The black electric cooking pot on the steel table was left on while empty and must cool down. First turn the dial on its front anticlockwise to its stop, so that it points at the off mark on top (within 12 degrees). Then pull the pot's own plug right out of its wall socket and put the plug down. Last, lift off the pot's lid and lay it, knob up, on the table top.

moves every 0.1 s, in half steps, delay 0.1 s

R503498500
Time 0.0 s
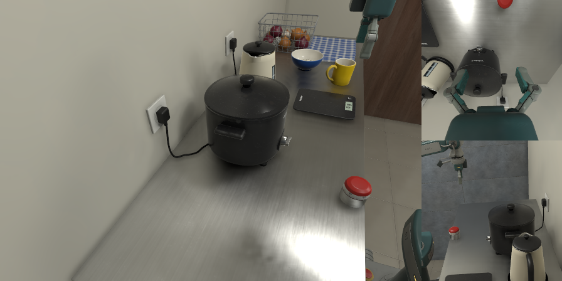C541 R570552369500600500468500405070

B502503494
R502496501 B507509481
B512515468
B513516467
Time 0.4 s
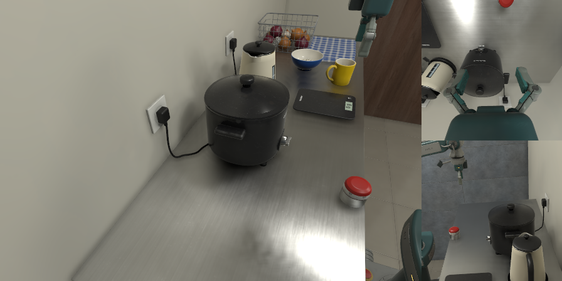C541 R570552372500600499464499407070

B508511478
hold
hold
hold
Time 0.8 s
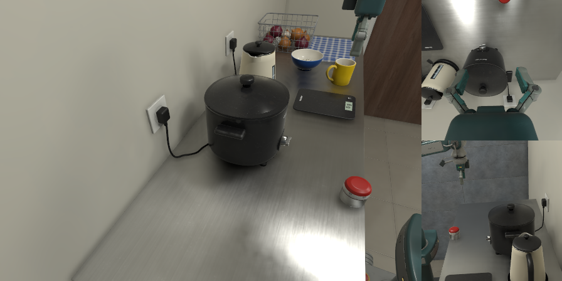C541 R568552372500600500459500409070

hold
hold
hold
R503516510492502507500 B500500500
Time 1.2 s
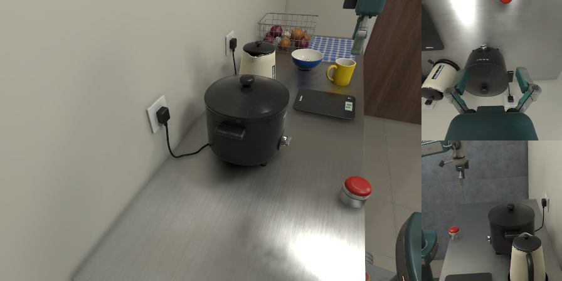C541 R568552373500600500459500409070

R505538521484506515496
R505560534476510522500
R503574540472510529494
R504586545468512534500
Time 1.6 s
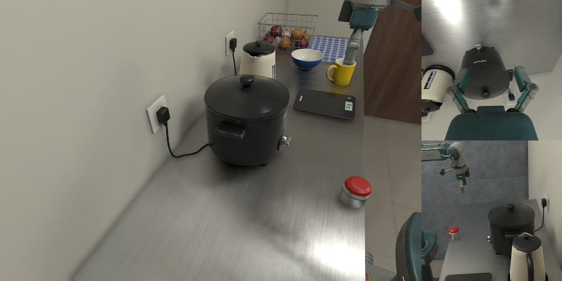C541 R569562378487598486456482412065

R506588546467514535497
R507590548465514534500
R506588546465512534500
R505588548467512535500
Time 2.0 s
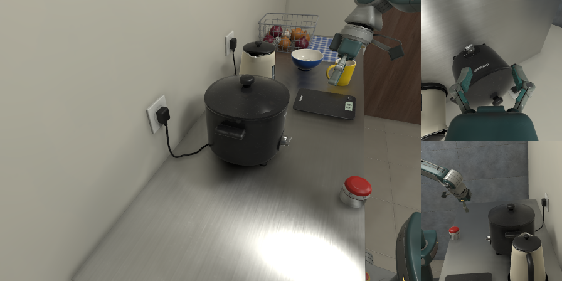C541 R569582388461585465457450425061

R505588548467514535495
R503586544465514534500
R499584539466512532500
R495582531469512532500
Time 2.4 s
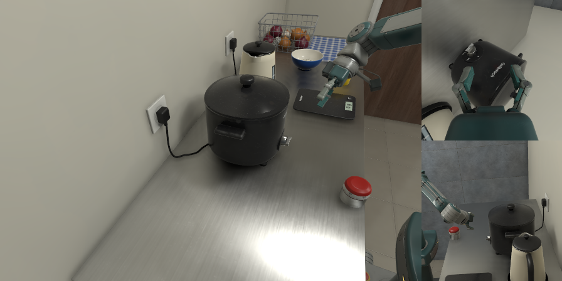C541 R570601398438561451467423446056

R491580523470512530497
R482576511473510527500
R475570504475510524500
R475558497480508520500
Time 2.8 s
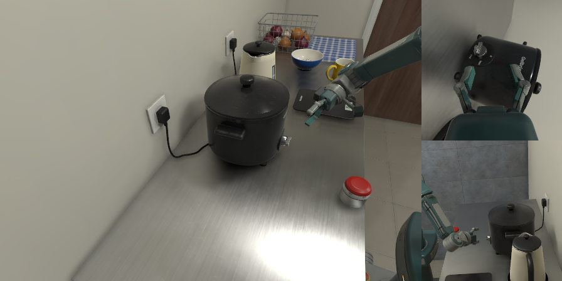C541 R566619403423535446482408467053

R481544496485506517500
R491522496491504509500
R498504496
hold
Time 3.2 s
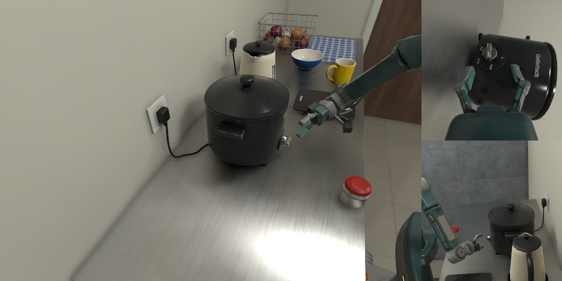C541 R563627403419522446490403477053

R501496498
R498498496
R484506491
R469512482500500500496
R461514476
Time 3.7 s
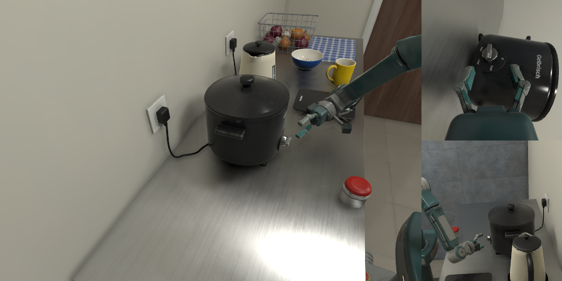C541 R561628402419522446489403476053

R462512474500500500493
R465508477
R471504479
R483500485
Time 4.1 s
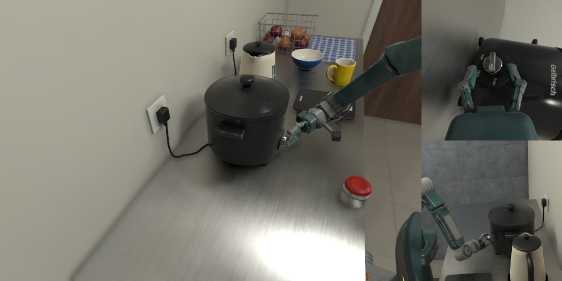C541 R553631397419522446489403477045

hold
R501498498
R501498498502500501460
R501496498502500501460
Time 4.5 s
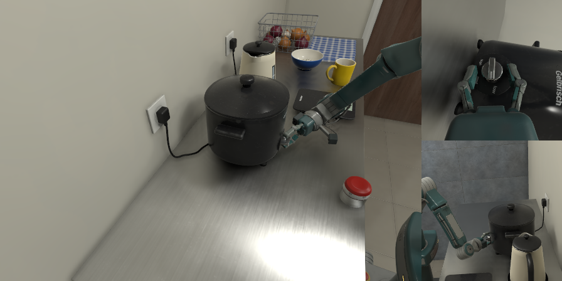C541 R550632396419522446489403477045

R503496500500500500460
R503498500500500500467
hold
hold
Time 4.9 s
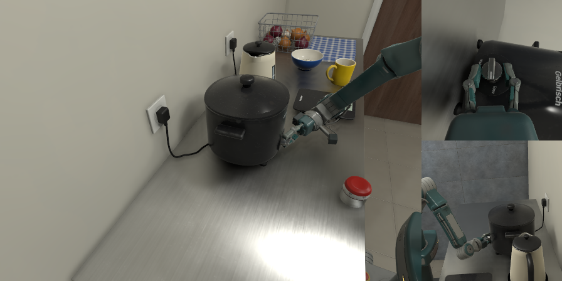C541 R550632396419522446490403476033

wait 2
R503498500514500495500
R503498500527500487500
R503498500533500485500
R503498500532500486500
R503498500532500486500
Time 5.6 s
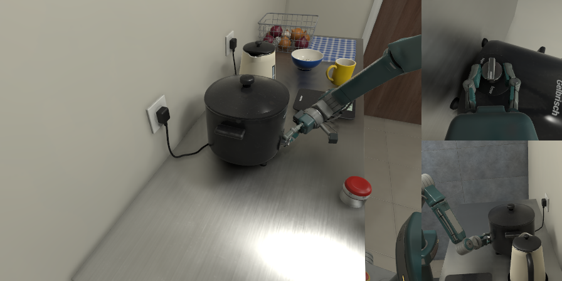C541 R550632396421536451483409461033

R503498500533500485500
R503498500533500485500
R503498500532500486500
R503498500532500486500
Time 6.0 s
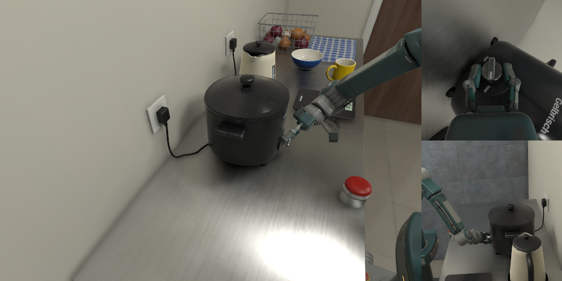C541 R550631395426555462474424441033

R503498500532500486500
R503498500532500486500
R503498500532500486500
R503498500532500486500
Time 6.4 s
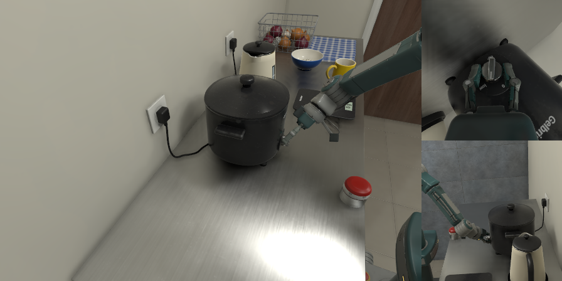C541 R550631395432570477467443425033

R503498500532500486500
R503498500532500486500
R503500500531500485500
R503500500531498485500
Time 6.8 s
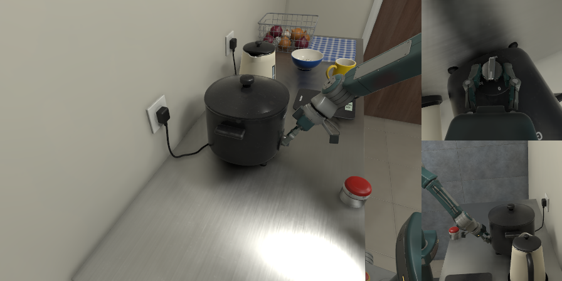C541 R550631395441581498462470413033

R503500500532500486500
R503500500532500486500
R503500500531500485500
R503500500527500487500
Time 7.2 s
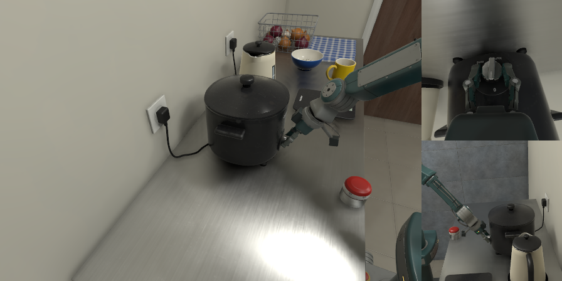C541 R550631395449584515460492409033

R504500501524500488500
R502500501519500491500
R502498501510500497500
hold
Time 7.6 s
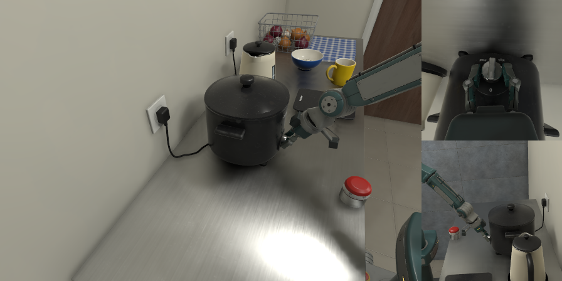C541 R550631395456584531460512409033

hold
R503498502503500500513
hold
hold
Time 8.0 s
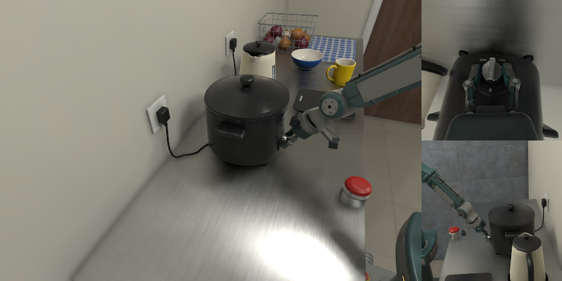C541 R550631395456584532460513409034

hold
R506488495500500500505
R517470487
R524448478500500500504
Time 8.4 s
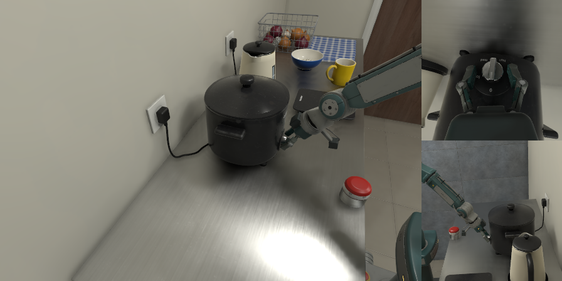C541 R551631395456584532460514409051

R522428467499500502500
R510416453498500503500
R488416442495500506500
R471416434494500508503
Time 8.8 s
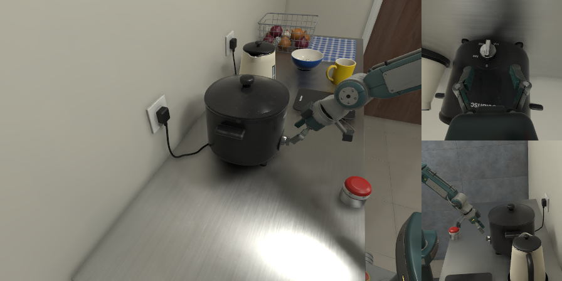C541 R554617388455583532460513409055

R462418433495500511500
R456418435495500511500
R445422443494500508500
R431428455494500508500
